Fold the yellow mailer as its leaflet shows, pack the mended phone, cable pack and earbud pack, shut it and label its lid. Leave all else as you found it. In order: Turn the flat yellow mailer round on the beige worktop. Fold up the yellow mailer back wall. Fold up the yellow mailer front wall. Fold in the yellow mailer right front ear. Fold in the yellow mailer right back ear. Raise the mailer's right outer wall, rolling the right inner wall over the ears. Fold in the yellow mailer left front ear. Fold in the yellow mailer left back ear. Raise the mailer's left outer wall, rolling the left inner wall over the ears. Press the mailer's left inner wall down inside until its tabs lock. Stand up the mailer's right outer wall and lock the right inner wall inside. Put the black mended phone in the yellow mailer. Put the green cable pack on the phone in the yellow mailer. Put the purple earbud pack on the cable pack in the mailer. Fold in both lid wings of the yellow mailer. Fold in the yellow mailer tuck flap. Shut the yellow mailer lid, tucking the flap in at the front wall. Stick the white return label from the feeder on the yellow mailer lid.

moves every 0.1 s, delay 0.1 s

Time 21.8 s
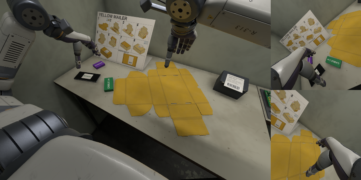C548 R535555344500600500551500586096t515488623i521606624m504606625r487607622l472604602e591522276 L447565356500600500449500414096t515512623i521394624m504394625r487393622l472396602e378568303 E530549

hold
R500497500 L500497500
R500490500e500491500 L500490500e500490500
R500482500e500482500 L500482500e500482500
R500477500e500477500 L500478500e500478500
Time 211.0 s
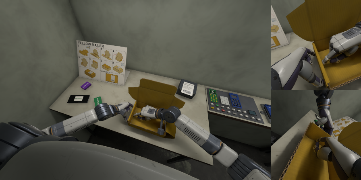C552 R512666321481598509413479544000t533578595i529608623m505540564r490537558l478537555e598617249 L491661328544589486468501405066t513509622i515402626m506456574r490460566l479461560e390612270 E518552

hold
Ri501515492
hold
Ri502516491
R497500502 L503501498
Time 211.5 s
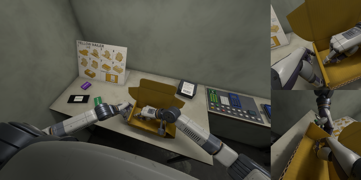C552 R512667321481598509412479544000t533578595i528608623m505540564r490537558l478537555e598617249 L491661328544589486469501405066t513510622i515402626m506456574r490460566l479461560e390612270 E518552

R498500503i502516490 L502501499499500499500
R498501503500499500500i502516490
R498501503i501515490 L503501499
R498503502i501514489 L503501498
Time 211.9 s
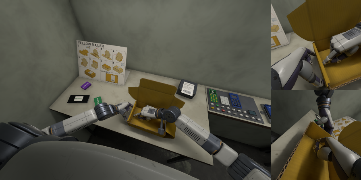C552 R512667322481598509412479543000t533578595i529611622m505540564r490537558l478537555e598616249 L491661329544588486469500405066t513510622i516403626m506456574r490460566l479461560e390612271 E518552

R498504502i501513490
R498505501i501510492 Li502505501
R498505501i500509492 L503501497499500500500
R498505501i500508494
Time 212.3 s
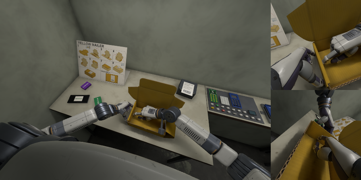C552 R513668322480598509412478542000t533578595i530615617m505540564r490537558l478537555e598617249 L491661329544589486469500405065t513510622i516403626m506456574r490460566l479461560e390612271 E518552

R498504501i500507496
R498503501i500506498 Li502504501
Ri500505500
hold
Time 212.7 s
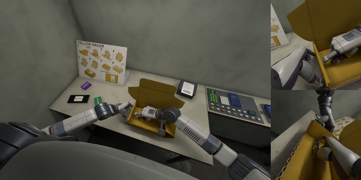C552 R513669322480598509412478543000t533578595i529615616m505540564r490537558l478537555e598617249 L491661329544589486469500405065t513509622i516403626m506456574r490460566l479461560e390612271 E518552

Ri500504500
Ri500504500 Li501504501
hold
Ri500504499 Li501503501
Ri500504499
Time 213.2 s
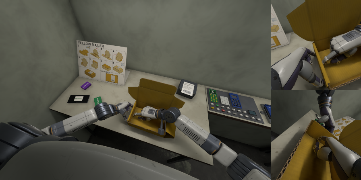C552 R512669322480598509412478543000t533578595i529613619m505540564r490537558l478537555e598617249 L491661329544589486469500405065t513509622i515403626m506456574r490460566l479461560e390612271 E518552

hold
Ri501503500
Li502502500
Li502501500
Ri500502500
Ri500502500
Ri500501500
hold
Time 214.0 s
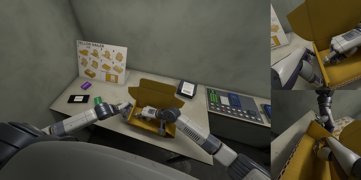C552 R512669322479597509412478543000t533578595i529611621m505540564r490537558l478537555e598617249 L491661329544589485469500405065t513509622i516402626m506456574r490460566l479461560e390612271 E518552

Li501502501
hold
hold
Ri501502499
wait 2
Li502501500
Li502500500
hold
Li501500500
hold
Ri500501499
hold
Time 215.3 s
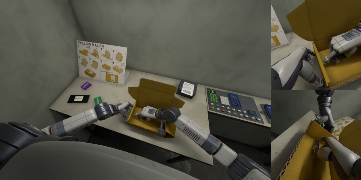C552 R512669322479597509412477543000t533578595i529611621m505540564r490537558l478537555e598617249 L491661329544589485468500405065t513509622i515402626m506456574r490460566l479461560e390612271 E518552

hold
hold
Ri500501500 Li501501500
Ri501500500
hold
Li501502501
Li501503501
Ri500499501
Li501503501
Li502503501
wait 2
